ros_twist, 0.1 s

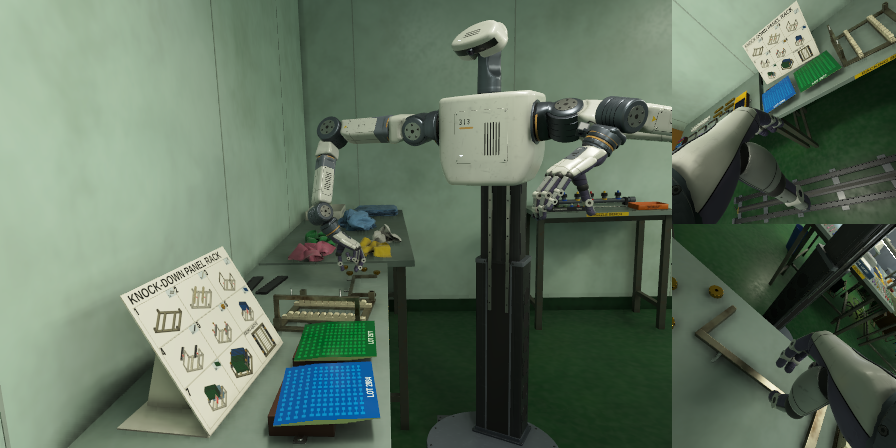R 174 -458 899, 3 -5 -100, -58 81 -6, 33, tips 15 23 124, 24 71 125, 6 71 125, -10 40 66, -22 39 60. L 476 295 1174, 0 -1 -100, -64 77 -1, 96, tips 15 12 123, 21 -106 124, 4 -106 125, -13 -107 122, -28 -104 102. Base. Camera 1575 488 1336, -80 -57 -16, -57 82 -5

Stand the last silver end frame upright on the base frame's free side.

right_twist: {linear: {x: -0.039, y: -0.012, z: -0.096}, angular: {x: 0.15, y: 0.08, z: -0.18}}
right_gripper: {position: 0.033}
right_thumb: {thumb_x: 0.000, thumb_y: 0.000, thumb_z: 0.000}
right_index: {index_x: 0.000, index_y: 0.000, index_z: 0.000}
right_middle: {middle_x: 0.000, middle_y: 0.000, middle_z: 0.000}
right_ring: {ring_x: 0.000, ring_y: 0.000, ring_z: 0.000}
right_little: {little_x: 0.000, little_y: 0.000, little_z: 0.000}
left_twist: {linear: {x: 0.000, y: 0.000, z: 0.000}, angular: {x: 0.00, y: 0.00, z: 0.00}}
left_gripper: {position: 0.096}
left_thumb: {thumb_x: 0.000, thumb_y: 0.000, thumb_z: 0.000}
left_index: {index_x: 0.000, index_y: 0.000, index_z: 0.000}
left_middle: {middle_x: 0.000, middle_y: 0.000, middle_z: 0.000}
left_ring: {ring_x: 0.000, ring_y: 0.000, ring_z: 0.000}
left_little: {little_x: 0.000, little_y: 0.000, little_z: 0.000}
cmd_vel: {linear: {x: 0.000, y: 0.000}, angular: {z: 0.00}}
